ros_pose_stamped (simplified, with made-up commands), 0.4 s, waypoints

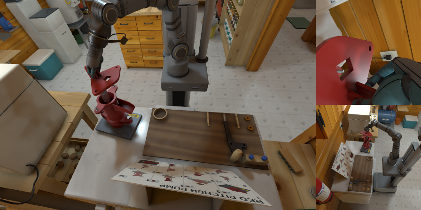R 431 -306 370, -16 -41 -90, 98 -16 -10, 10, tips 15 23 104, 13 53 105, 5 38 52. Base. Camera 853 20 722, -62 -14 -78, -12 99 -9
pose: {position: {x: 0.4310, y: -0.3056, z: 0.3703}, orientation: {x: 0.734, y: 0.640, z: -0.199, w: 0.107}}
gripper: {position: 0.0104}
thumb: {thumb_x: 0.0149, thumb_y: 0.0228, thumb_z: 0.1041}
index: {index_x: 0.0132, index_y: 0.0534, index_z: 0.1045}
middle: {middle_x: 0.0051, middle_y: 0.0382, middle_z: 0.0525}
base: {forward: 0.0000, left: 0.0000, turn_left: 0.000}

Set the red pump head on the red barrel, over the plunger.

pose: {position: {x: 0.4210, y: -0.3582, z: 0.3498}, orientation: {x: 0.738, y: 0.636, z: -0.198, w: 0.108}}
gripper: {position: 0.0000}
thumb: {thumb_x: 0.0164, thumb_y: 0.0618, thumb_z: 0.0821}
index: {index_x: 0.0198, index_y: 0.0178, index_z: 0.0825}
middle: {middle_x: 0.0051, middle_y: 0.0373, middle_z: 0.0529}
base: {forward: 0.0001, left: -0.0001, turn_left: 0.000}
